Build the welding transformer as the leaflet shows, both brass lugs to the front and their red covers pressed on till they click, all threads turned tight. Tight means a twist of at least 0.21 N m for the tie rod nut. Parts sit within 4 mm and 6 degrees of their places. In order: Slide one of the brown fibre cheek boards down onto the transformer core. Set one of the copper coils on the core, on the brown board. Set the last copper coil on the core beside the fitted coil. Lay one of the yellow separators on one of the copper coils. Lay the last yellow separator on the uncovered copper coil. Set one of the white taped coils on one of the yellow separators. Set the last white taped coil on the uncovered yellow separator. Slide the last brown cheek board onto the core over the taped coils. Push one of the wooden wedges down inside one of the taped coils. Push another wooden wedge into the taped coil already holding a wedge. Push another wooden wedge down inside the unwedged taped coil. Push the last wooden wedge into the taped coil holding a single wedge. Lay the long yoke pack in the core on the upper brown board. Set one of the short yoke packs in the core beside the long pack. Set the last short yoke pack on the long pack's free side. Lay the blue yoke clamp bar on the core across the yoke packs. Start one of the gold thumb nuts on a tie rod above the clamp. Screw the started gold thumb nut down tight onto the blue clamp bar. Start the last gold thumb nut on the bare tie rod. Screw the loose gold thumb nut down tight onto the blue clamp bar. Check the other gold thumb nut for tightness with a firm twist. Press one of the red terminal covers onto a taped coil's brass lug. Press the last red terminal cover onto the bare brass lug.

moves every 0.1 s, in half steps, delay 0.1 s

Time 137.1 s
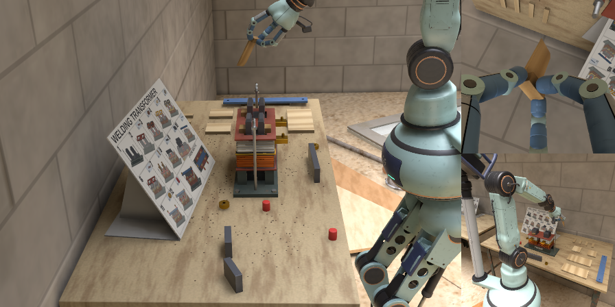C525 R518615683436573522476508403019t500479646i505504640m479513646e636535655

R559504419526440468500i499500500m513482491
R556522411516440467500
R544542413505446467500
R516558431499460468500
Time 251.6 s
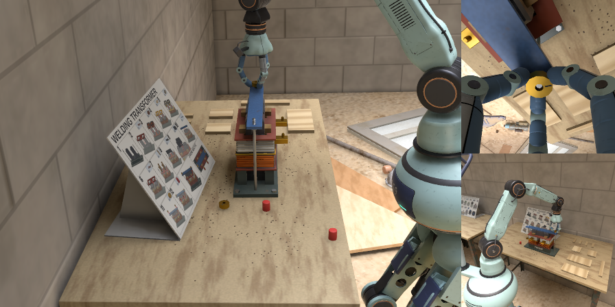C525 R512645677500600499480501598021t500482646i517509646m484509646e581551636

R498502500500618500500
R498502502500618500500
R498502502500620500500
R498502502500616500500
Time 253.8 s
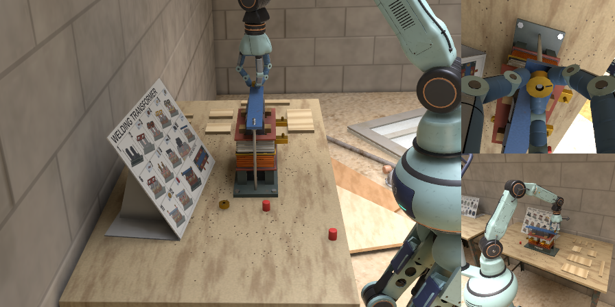C525 R512645677500600500595500470021t500482646i517510646m484509646e581551636

R502502502500454498500t500499500i501501500m499501500
R502502500500414500500t500497500i503501500m497502500
R500502500500394502500t500494500i505502500m496503500
R500500500500390502500t500493500i506502500m496504500
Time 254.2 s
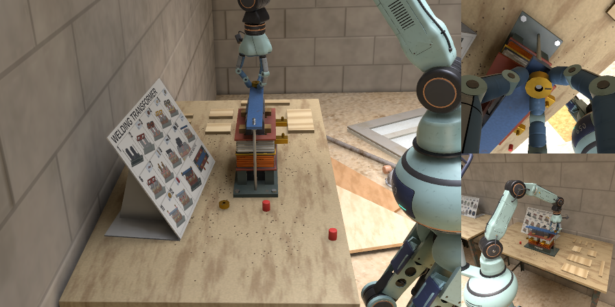C525 R512645677500600500597500524028t500479646i520511646m481511646e581551636

R500500500502392500500t500496500i503501500
R500500500502392500500m499501500
R500500500500390500500
R500500500500390500500i499500500
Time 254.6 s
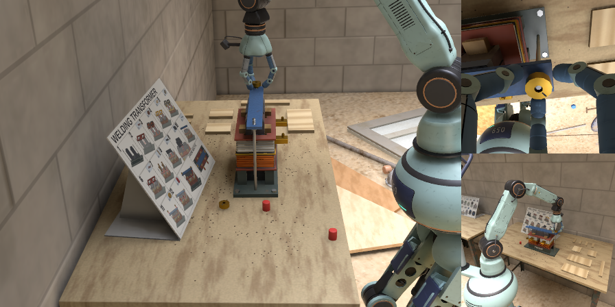C525 R512645677500600500548500588035t500475646i523513646m478513646e581551636

R500500500500392500500
R500500500500392500500
R500500500500390500500
R500500500500390500500
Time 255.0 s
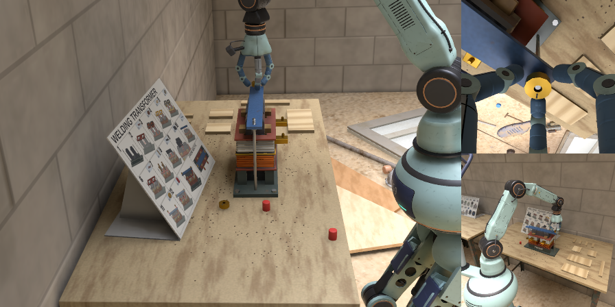C525 R512645677500600500478500598035t500475646i522513646m478513646e581551636

R500500500500390500500
R500500500500390500500
R500500500500392500500
R500500500500390502500
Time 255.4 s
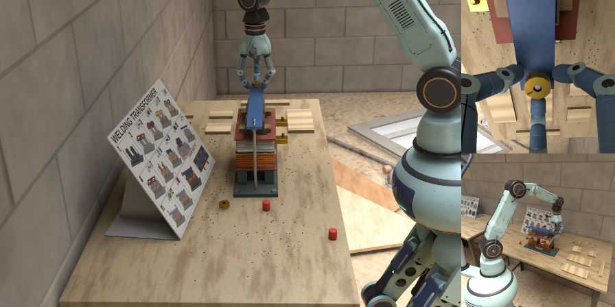C525 R512645677500600499409501540035t500475646i522513646m478513646e581551636

R500500500500392502500
R500500500502390500500
R500500500502390500500
R500500500500390500500
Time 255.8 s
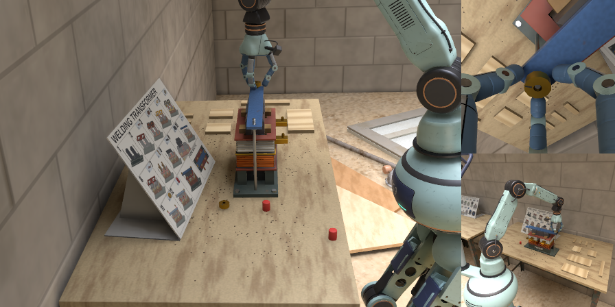C525 R512645677500600499408500460035t500475646i522513646m478513646e581551636

R500500500500392500500
R500500500502392500500
R500500500502390500500
R500500500500392500500
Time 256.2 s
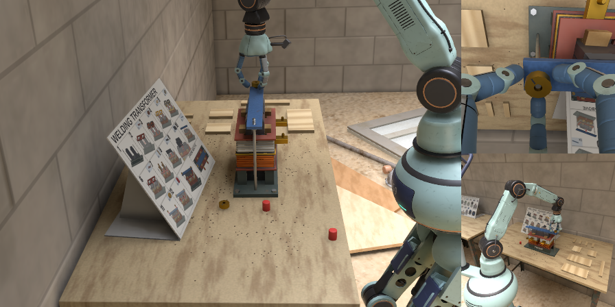C525 R512645677501600500467500405035t500475646i522513646m478513646e581551636

R500500500500390500500
R500500500500390500500
R500500500500390500500
R500502500500398502500
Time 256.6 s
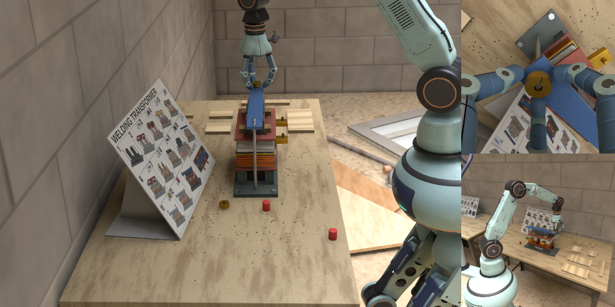C525 R512645677501600499547499412035t500475646i522513646m478513646e581551636

R500504500500436502500
R500508500502478500500
hold
hold
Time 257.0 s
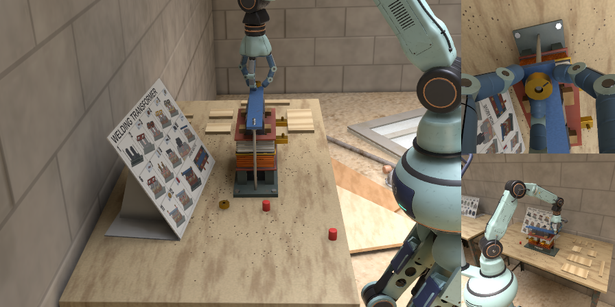C525 R512646677501600500571500429035t500475646i522513646m479512646e581551636

Rm499501501
hold
Rt500506500i495497500m504498501
R500498502t500502500i499499500m501500500
R500494502t500504498i494497497m505497498
Ri493496496m505497497
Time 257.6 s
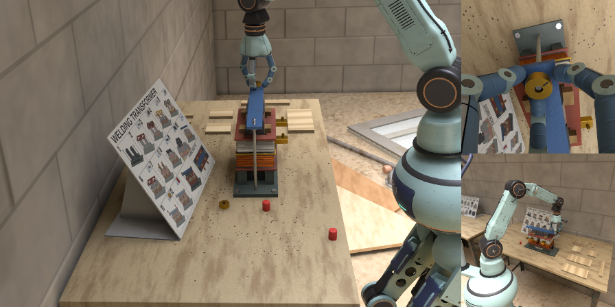C525 R512646677501600500570500429031t500477647i521513647m480512646e581551636

Rt500506498i492495497m507496497
R500498500t500506499i493496498m507496498
R500498500500508500500i492496498m508495497
R500498500498546500500i493496497m508496497
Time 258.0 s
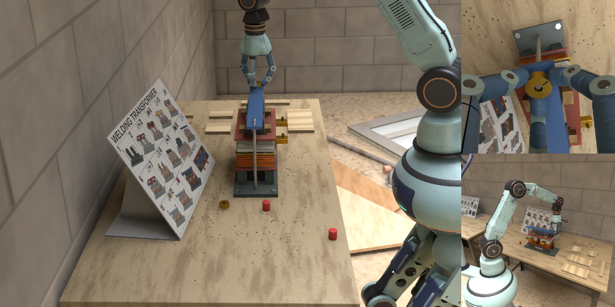C525 R512645677501600500570500428023t500481645i517510645m482510645e581551636

R500500500498586500500t500504498
R500500500500606500500m507496497
R500500500500610500500t500505498i491496496m508495496
R500500500500608500500t500506497i489496495m509494495
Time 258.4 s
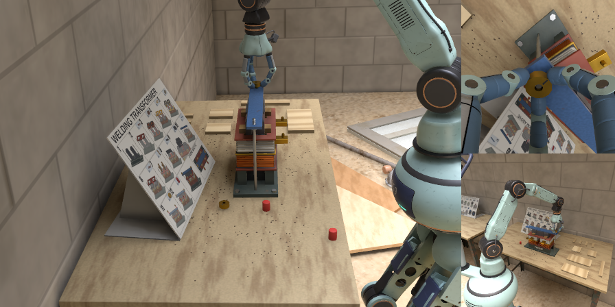C525 R512645677500600500512500401023t500481645i517509645m483510645e581551636

R500500500498608500500t500508497i488495495m510493495
R500498500498610500500
R500498500500608500500
R500500500500610500500
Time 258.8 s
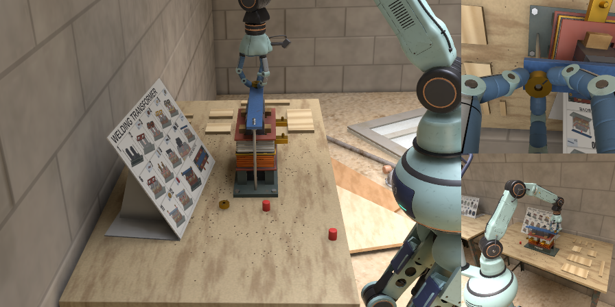C525 R512645677500600499436500423022t500481645i517509645m483510645e581551636

R500500500498610500500i488495494
R498498500498610500500
R498498500500610500500
R500500500500610500500
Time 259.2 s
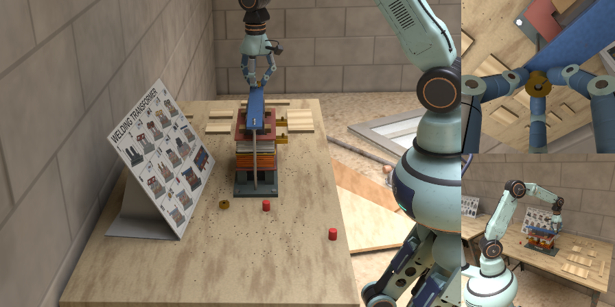C525 R512645677500600500400500496022t500481646i517509645m483509645e581551636

R500498500498610500500
R498498500498610500500
R498500500500610500500
R498498498500610500500
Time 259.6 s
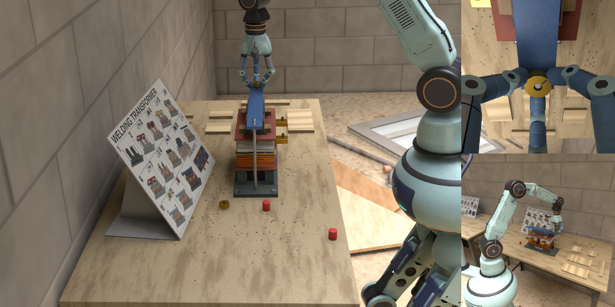C525 R512645677500600499430501571022t500481646i516509645m483509645e581551636

R498498500500608500500
R498498500500608500500
R498498500500610500500
R498498500500610500500
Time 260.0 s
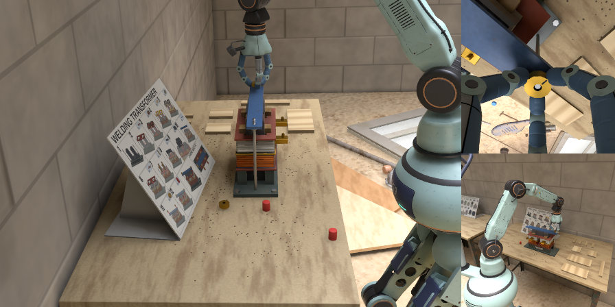C525 R512645677500600500504500600022t500481646i516509645m483509646e581551636

R498498500500610500500
R498498500500610500500
R500498500500610502500
R500498500500610500500i489495495m512495494
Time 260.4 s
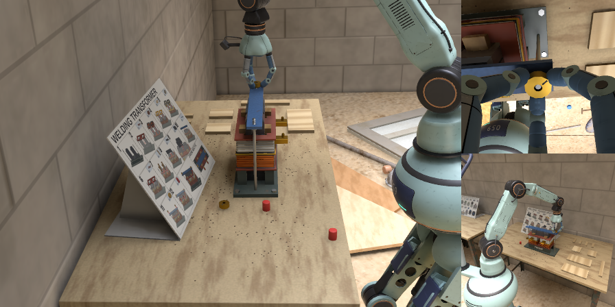C525 R512645677501600500576500565022t500481645i516510645m483509646e581551636

R498498500500610500500
R498498500500610500500
R500498500500602500500
R500498500500564500500
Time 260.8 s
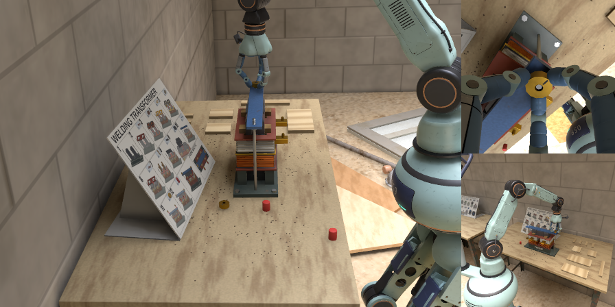C525 R512645677500600500599500488022t500482645i516510645m483510646e581551636

R500498500500524500500
hold
hold
Rt500505497i490496495m508495496
